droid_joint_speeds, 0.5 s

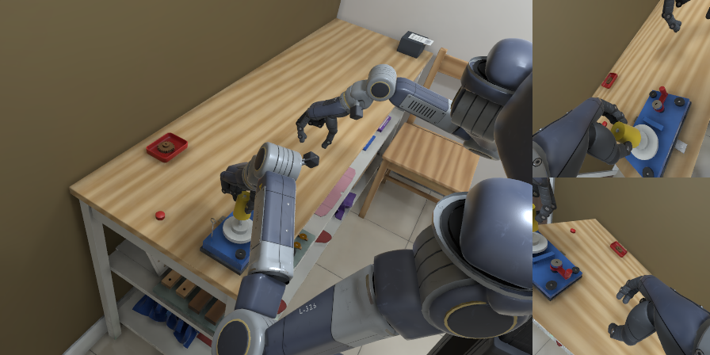R joints 104 54 -95 117 51 -66 7, 398 -346 174, 0 0 -100, 100 8 0, 45, tips 15 17 124, 24 77 125, 6 77 125, -10 40 66, -22 39 59. L joints 17 43 -73 98 25 -75 30, 455 -54 153, -1 0 -100, -81 58 1, 29, tips 15 -25 124, 24 -69 126, 6 -69 125, -10 -43 56, -22 -42 51. Torso joints 662. Base. Camera 212 556 820, 24 -71 -66, -89 -43 15

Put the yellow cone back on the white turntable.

[0.00, 0.00, 0.00, 0.00, 0.00, 0.00, 0.00, 0.53, 0.000, 0.000, 0.000, 0.000, 0.000, 0.000, 0.000, 0.000, 0.000, 0.000, 0.000, 0.000, 0.000, 0.000, 0.000, 0.02, -0.05, -0.03, -0.03, -0.04, 0.06, -0.02, 0.85, 0.000, 0.000, 0.000, 0.000, 0.000, 0.000, 0.000, 0.000, 0.000, 0.000, 0.000, 0.000, 0.000, 0.000, 0.000, 0.000, 0.000, 0.000, 0.000]
